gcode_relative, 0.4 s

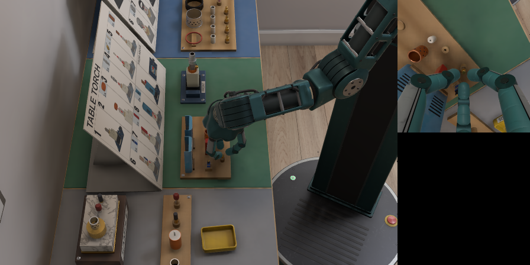R 350 -288 60, 0 0 -100, 66 75 0, 14, tips 0 -15 153, 13 8 152, -13 7 152. Base. Camera 1082 65 1209, -52 -30 -80, -48 88 -1

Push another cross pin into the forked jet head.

G91 G1 X-0.9 Y-0.6 Z-17.5 A0.0 B0.0 C0.0 S13.6
